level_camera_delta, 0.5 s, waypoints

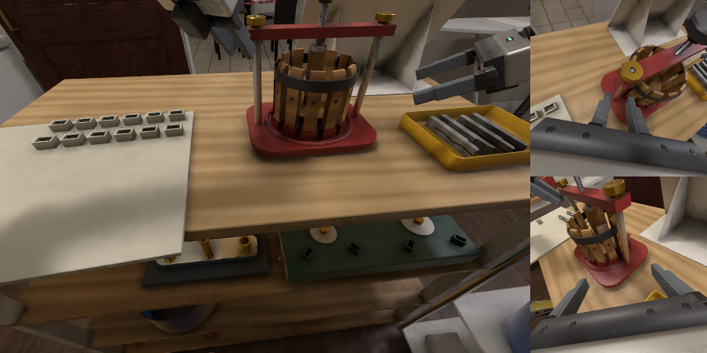R 283 158 402, -75 53 40, 47 0 88, 110. L -43 101 405, 36 74 57, 85 0 -53, 27. Base. Head 5 44. Camera 283, 0 70 72, 100 0 0

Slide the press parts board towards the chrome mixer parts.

R506493489500500500499 L445442482501475500503 B500500500 E501500
